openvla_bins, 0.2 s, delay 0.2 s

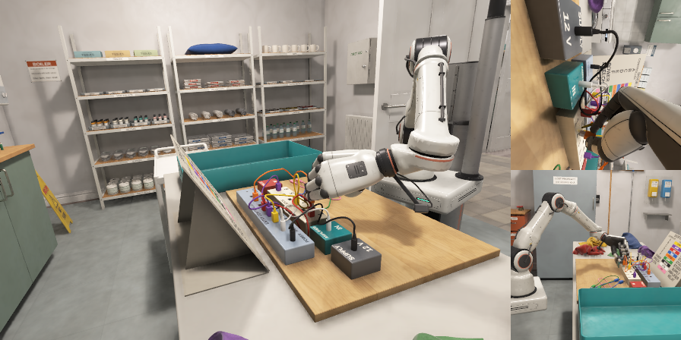R 157 71 744, -34 32 88, -92 7 -38, 1, tips 22 50 177, 23 80 179, 9 64 89, -14 62 79, -31 59 72. Base. Camera 388, -6 -96 -29

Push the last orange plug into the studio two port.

121 129 126 128 128 128 0 129 131 127 129 126 127 128 128 128 128 128 128 128 128 128 128 128 128
